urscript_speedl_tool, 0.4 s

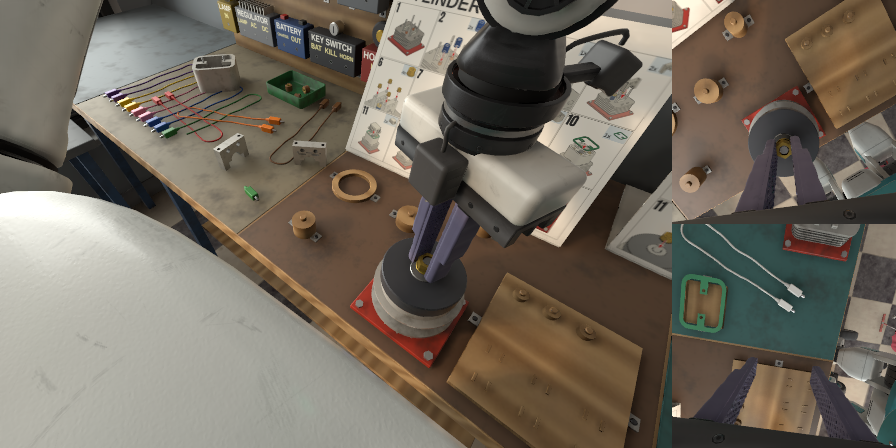R 354 262 20, 0 100 0, -62 0 -79, 70. L 103 286 184, 0 100 0, 46 0 -89, 18. Base. Camera 1253, 0 77 64, 100 0 0

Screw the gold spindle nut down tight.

speedl(in_tool([0.000, 0.000, 0.000, 0.00, 0.00, 0.00]), a=5) # right
rq_move(116) # right
speedl(in_tool([-0.001, -0.001, 0.001, 0.01, 0.00, 2.07]), a=5) # left
rq_move(237) # left
set_base([0.000, 0.000, 0.000])
